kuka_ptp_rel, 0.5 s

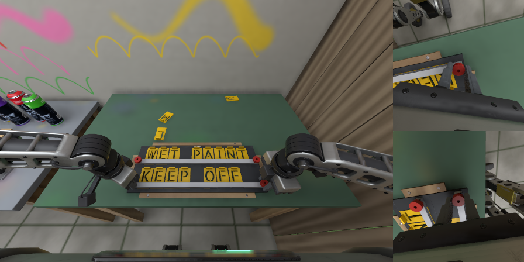R joints 37 67 -67 135 -122 85 152, 272 -236 35, 0 0 -100, -100 -6 0, 25. L joints 87 64 -122 135 -116 68 -129, 271 230 35, 0 0 -100, 44 90 0, 25. Torso joints 485. Base. Head 0 50. Camera 117 0 494, 65 0 -76, 0 -100 0

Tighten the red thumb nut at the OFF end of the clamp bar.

R: PTP_REL {A1 -0.86, A2 -0.08, A3 0.89, A4 0.10, A5 -0.19, A6 0.25, A7 8.23}
R: GRIP(0.0)
L: PTP_REL {A1 2.91, A2 -0.86, A3 -3.36, A4 0.07, A5 0.12, A6 -1.46, A7 -30.51}
L: GRIP(0.0)
